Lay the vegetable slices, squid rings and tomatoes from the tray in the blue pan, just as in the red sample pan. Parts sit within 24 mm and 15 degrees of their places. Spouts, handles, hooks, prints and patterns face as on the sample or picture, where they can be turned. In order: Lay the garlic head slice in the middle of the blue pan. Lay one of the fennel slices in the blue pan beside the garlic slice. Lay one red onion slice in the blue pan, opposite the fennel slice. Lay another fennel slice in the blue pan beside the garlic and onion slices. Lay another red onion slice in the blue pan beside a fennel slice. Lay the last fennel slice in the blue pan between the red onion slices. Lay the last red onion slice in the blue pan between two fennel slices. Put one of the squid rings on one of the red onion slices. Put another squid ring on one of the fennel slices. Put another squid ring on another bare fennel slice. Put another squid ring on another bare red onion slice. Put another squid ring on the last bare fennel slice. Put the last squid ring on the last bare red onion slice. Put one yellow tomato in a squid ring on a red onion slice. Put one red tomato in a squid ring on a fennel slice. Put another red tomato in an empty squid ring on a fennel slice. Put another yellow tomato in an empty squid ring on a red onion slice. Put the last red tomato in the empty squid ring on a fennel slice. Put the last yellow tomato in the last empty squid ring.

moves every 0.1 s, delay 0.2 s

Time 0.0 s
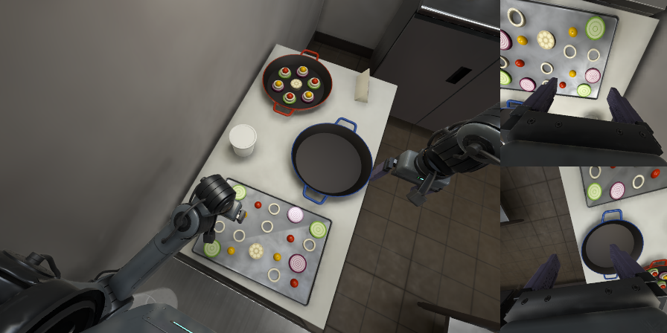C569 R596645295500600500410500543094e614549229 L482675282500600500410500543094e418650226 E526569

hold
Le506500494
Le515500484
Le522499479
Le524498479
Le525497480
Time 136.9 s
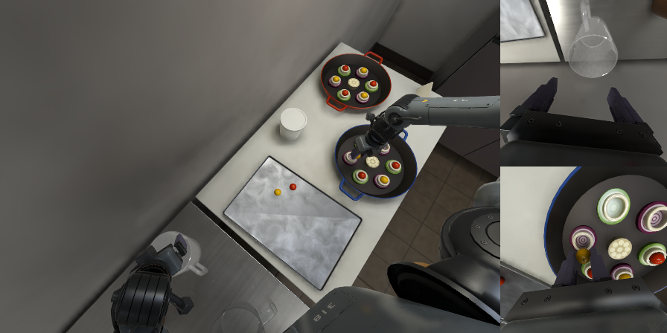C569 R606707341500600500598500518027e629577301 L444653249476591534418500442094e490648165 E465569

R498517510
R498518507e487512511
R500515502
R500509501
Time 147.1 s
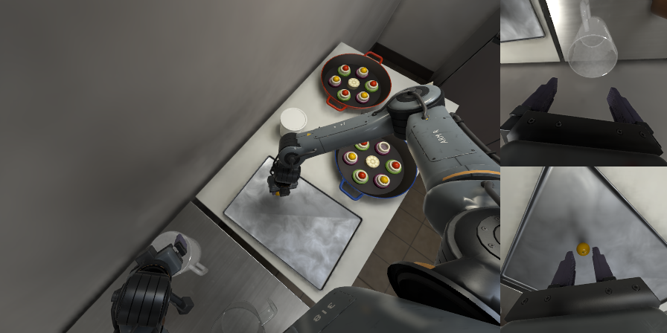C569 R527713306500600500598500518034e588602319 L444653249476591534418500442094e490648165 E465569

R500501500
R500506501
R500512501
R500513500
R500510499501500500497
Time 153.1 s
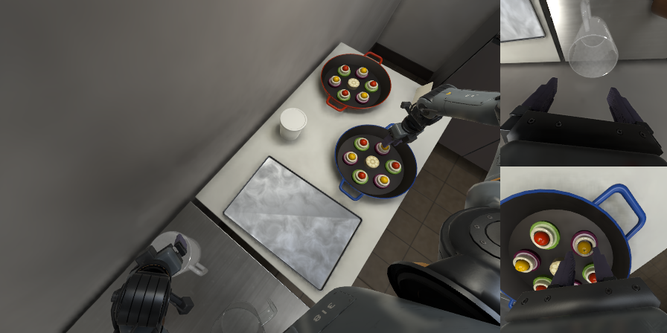C569 R641703354500600500598500519035e630577301 L444653249476591534418500442094e490648165 E465569

R480465477499500501540
R477471474500500501540
R479479474500500500540
R482487479499500500531
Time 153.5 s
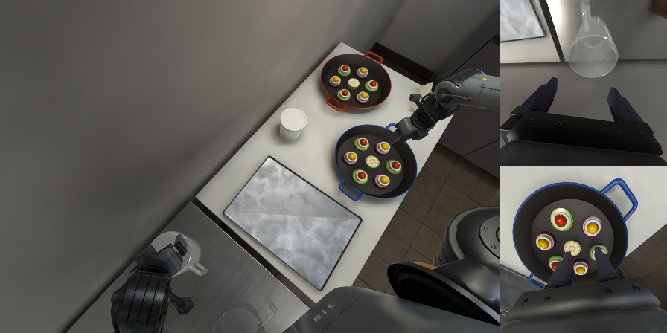C569 R634686345500600501598500519056e640565289 L444653249476591534418500442094e490648165 E465569

R489494488
hold
hold
hold
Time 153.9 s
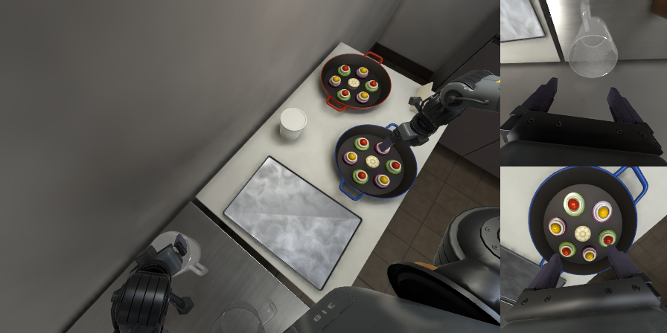C569 R628681338500600500598500519094e642561284 L444653249476591534418500442094e490648165 E465569

hold
hold
hold
hold
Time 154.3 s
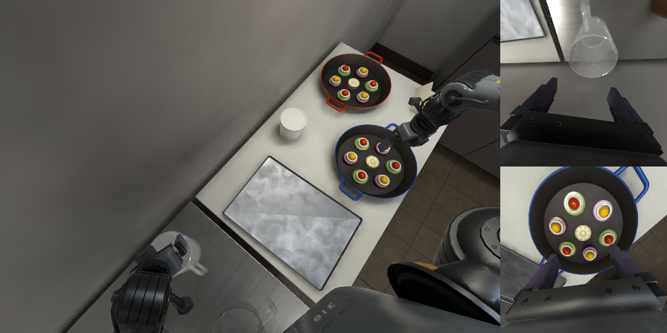C569 R628681338500600500598500519094e642561285 L444653249476591534418500442094e490648165 E465569

hold
hold
hold
hold
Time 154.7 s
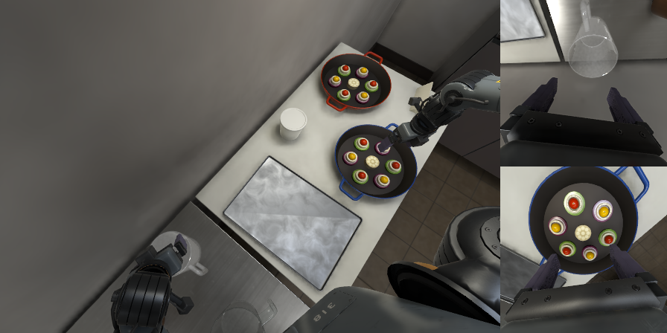C569 R628681338500600500598500519094e642561285 L444653249476591534418500442094e490648165 E465569

hold
hold
hold
hold
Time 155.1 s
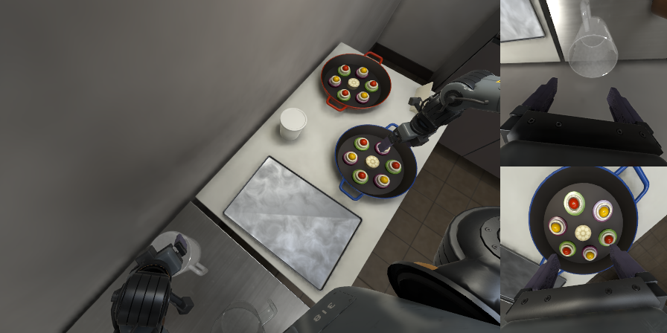C569 R628681338500600500598500519094e642561285 L444653249476591534418500442094e490648165 E465569

done
